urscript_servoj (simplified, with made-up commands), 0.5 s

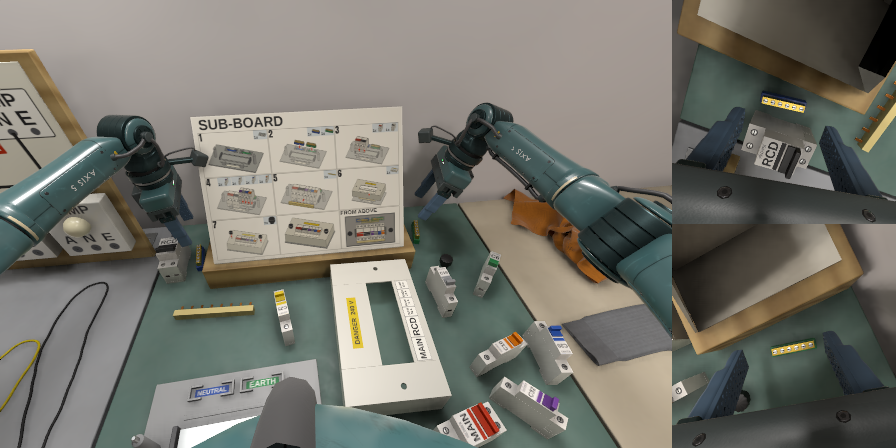R joints 67 32 -54 47 -98 86 -69, 621 -274 106, 8 39 -92, 97 -23 -2, 71. L joints 70 28 -61 57 -110 92 123, 605 242 107, 2 -10 -99, -98 -18 0, 71. Torso joints 458. Base. Head -7 43. Camera 112 -10 541, 73 -9 -68, -13 -99 0
right: servoj([1.1764, 0.5590, -0.9365, 0.8207, -1.7050, 1.4934, -1.2013])
right: rq_move(90)
left: servoj([1.2205, 0.4962, -1.0704, 0.9893, -1.9219, 1.6058, 2.1522])
left: rq_move(90)
set_torso([0.458])
set_base([0.000, 0.000, 0.0000])
set_head([-0.1261, 0.7490])

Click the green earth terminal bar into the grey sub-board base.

right: servoj([1.1590, 0.5437, -0.9380, 0.7648, -1.7048, 1.4571, -1.2504])
left: servoj([1.2163, 0.4975, -1.0723, 0.9926, -1.9250, 1.5975, 2.1493])
set_head([-0.1278, 0.7486])
